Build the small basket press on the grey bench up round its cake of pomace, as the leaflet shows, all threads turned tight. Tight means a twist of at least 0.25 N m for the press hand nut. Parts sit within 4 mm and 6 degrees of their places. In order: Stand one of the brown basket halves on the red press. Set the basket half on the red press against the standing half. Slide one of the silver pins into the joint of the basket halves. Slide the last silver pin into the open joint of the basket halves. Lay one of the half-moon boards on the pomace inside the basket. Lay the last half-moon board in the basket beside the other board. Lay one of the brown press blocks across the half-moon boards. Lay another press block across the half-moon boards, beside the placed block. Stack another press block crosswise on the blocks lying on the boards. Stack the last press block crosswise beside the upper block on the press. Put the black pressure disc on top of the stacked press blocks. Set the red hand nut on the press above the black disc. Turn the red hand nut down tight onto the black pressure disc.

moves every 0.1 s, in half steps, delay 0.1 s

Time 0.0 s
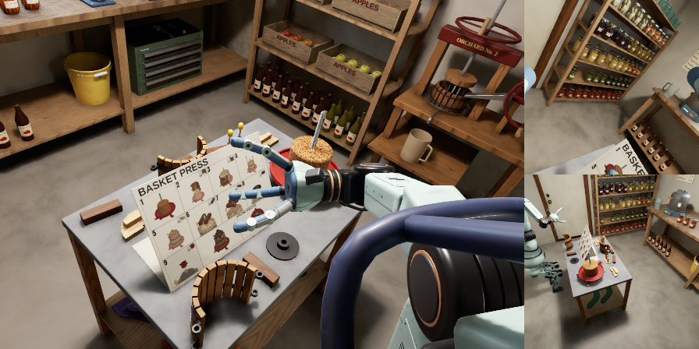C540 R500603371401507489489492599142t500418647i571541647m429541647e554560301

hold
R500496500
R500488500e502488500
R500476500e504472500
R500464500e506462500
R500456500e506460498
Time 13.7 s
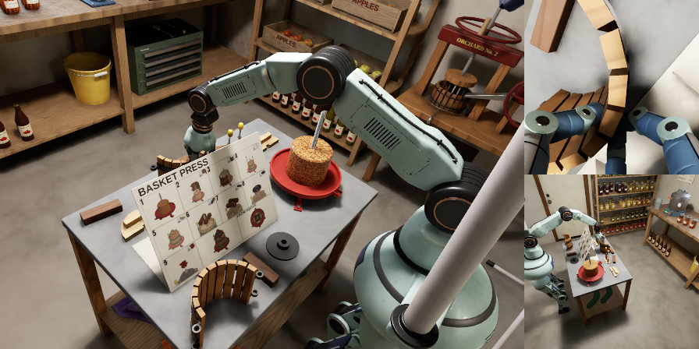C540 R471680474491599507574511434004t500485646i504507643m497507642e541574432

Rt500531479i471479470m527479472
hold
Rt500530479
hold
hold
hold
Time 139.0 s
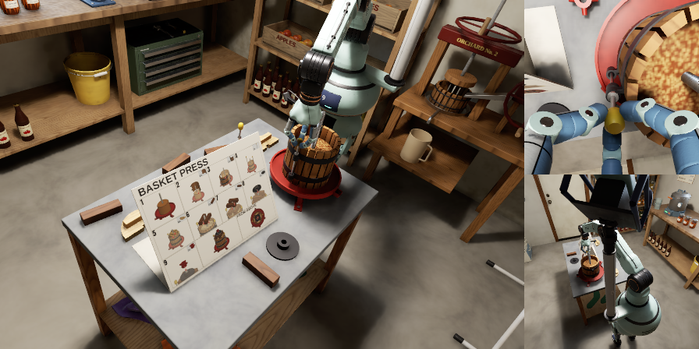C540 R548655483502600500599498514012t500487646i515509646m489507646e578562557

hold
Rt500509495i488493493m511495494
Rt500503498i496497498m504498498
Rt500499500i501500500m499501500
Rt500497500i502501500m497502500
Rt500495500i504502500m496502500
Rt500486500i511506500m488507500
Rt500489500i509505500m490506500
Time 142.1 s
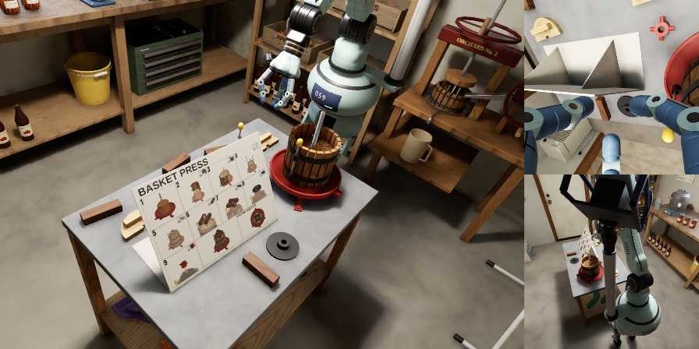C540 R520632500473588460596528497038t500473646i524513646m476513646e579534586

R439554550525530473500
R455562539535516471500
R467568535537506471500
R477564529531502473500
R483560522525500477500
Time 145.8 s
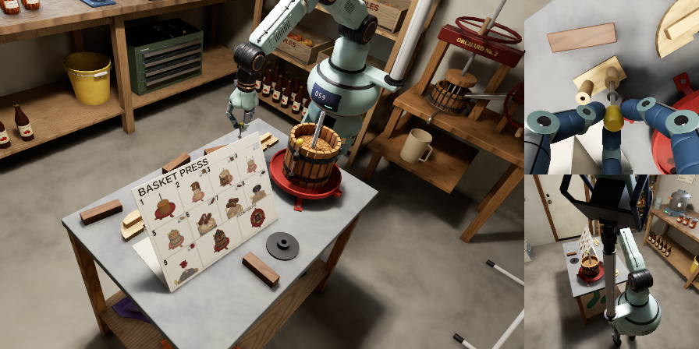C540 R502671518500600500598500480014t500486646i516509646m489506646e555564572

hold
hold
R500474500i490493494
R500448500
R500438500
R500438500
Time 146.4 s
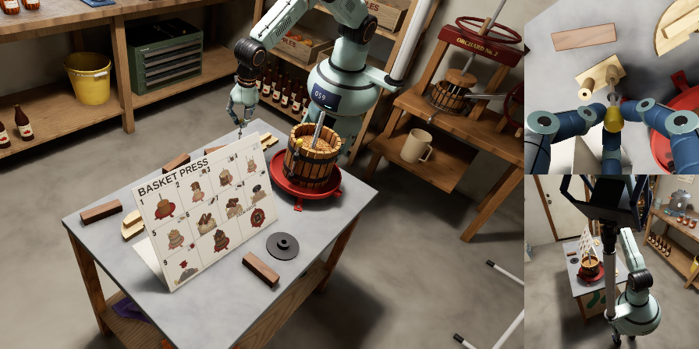C540 R502665518500600500598500480012t500486646i515509646m490506646e556562573

R500438500
R504438500
R520434503
R538430505500498498500
R556420509500488498500
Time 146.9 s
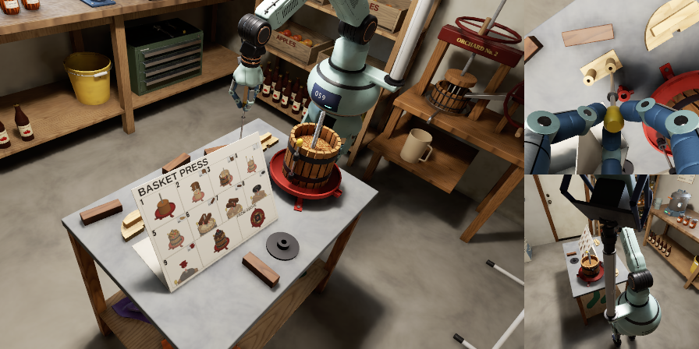C540 R504648519500600500598500480012t500486646i515509646m490506646e560553577

R570414510500476500500
R580416512500470500500t500509496i489492494m509495495
R588422512502466498500t500510495i488491493m511494494
R596432509502468498500t500511495i486490492m513494493
R602442507502472498500t500512494i485489491m513493492
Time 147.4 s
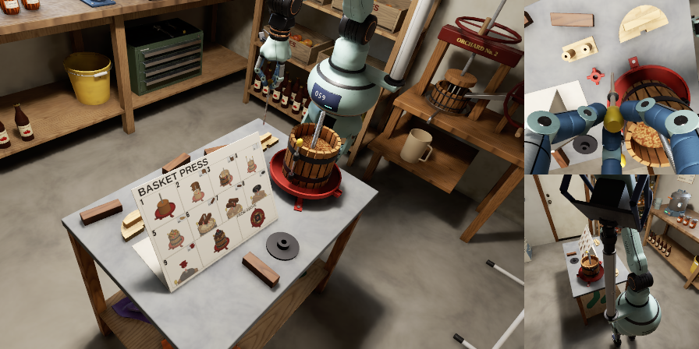C540 R524626521500600500600500502012t500486646i515508646m490506646e575536586

R606452507502484498500
R610462505
R614474503
R614488501
R608506499
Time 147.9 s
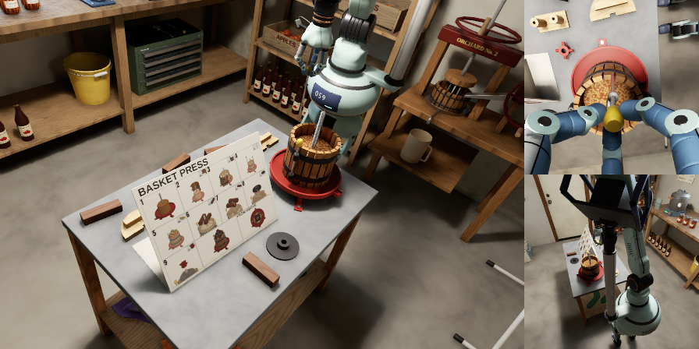C540 R554614523500600500599500514012t500487646i515508646m491506645e591525596

R598518495
R582526494
R566532494
R544534497
R526530497
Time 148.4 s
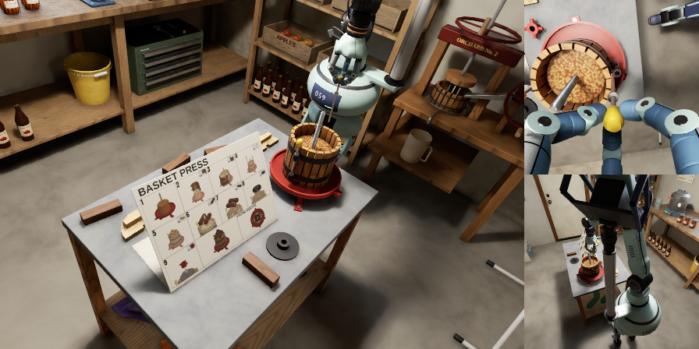C540 R579619522500600501599500514012t500487646i515508646m491506645e599523598

R512518500
R504506500t501512494m511493493
hold
hold
R500504498500500504500
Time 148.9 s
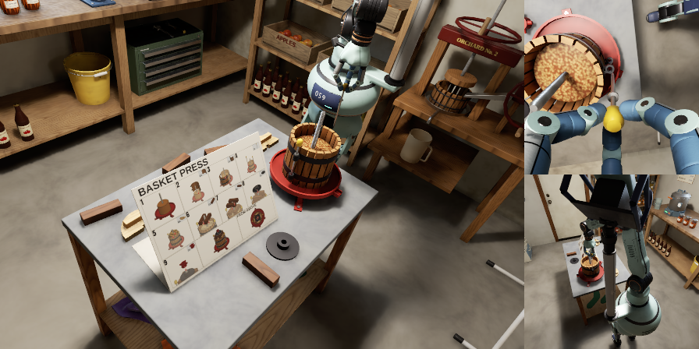C540 R582623521501600501599499514012t500487646i515508646m491506645e599523597

R500510496502500506500
R500516496502500506500
R500518496
R500520498
R500522500
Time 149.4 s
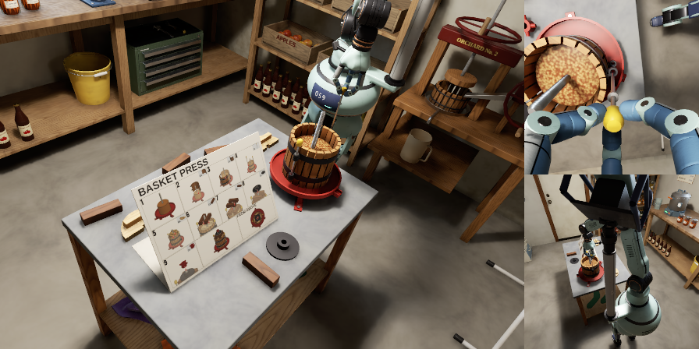C540 R582627520497600502599503514012t500487646i515508646m491506645e600524595

R500522500
R500524500
R500534500
R498546500
R498552500
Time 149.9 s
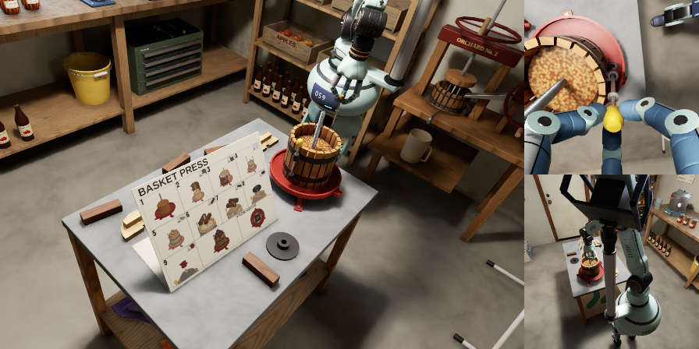C540 R582635520497600502599503514012t500487646i515508646m491506645e599526591

R500550500t501512494i484489491m510493494
R502550500t501512494
R500550500t501512494
R500542500t501513494i484489490m510494494
R500534500t501513494
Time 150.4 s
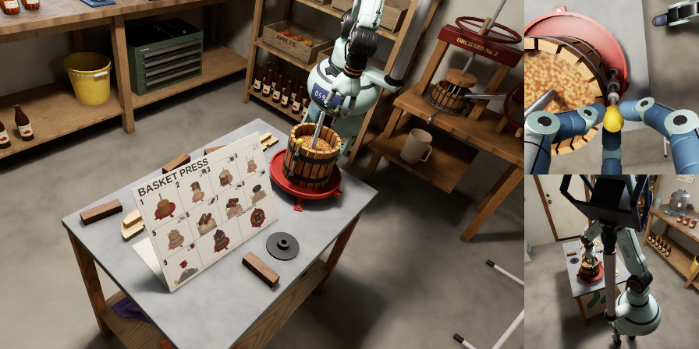C540 R582649520497600502599503514012t500486646i515508646m490505645e597530584

R498528500t501513493
R498526500t501512493
Rt501513494i485490491
R500504500t501512494
R500500500500500502500t501512494
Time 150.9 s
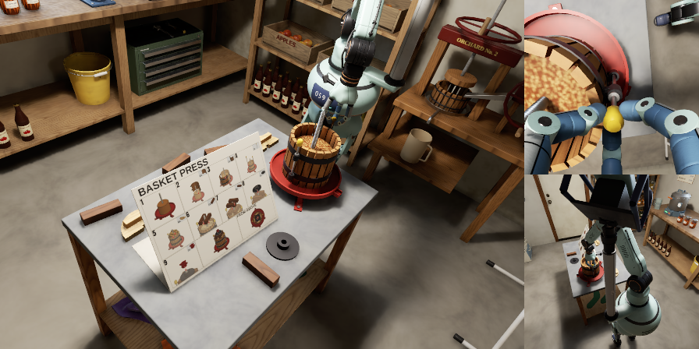C540 R582655520497600502599503514012t500487646i515508646m490506645e596533580

Rt501513493
Rt501513493i484489490
Rt501510495i488492493m507495496
Rt500503499i496497498m502498499
Rt500499500i501500500m499501500
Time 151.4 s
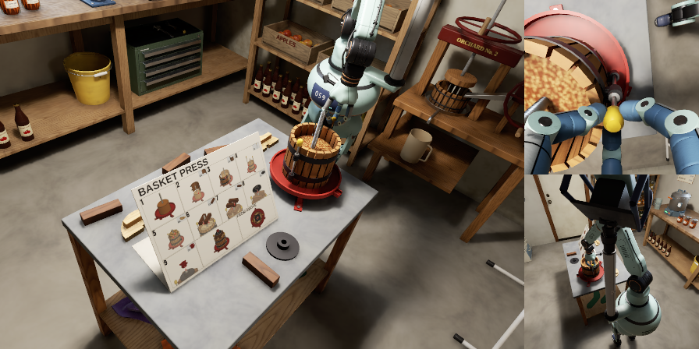C540 R582655520496600502599503514012t500487646i515508646m490506646e596533580

Rt500497500i503501500m497502500
Rt500495500i504502500m496502500
Rt500487500i510506500m488507500
Rt500489500i507505500
Rt500493500i503503501m492505501
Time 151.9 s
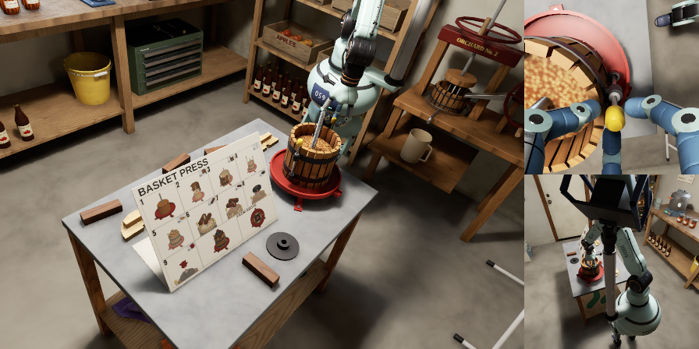C540 R582655520496600502599503514029t500477646i522512646m483510646e596533580

Rm496502501
hold
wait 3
R500498500
R500494500
R500486500
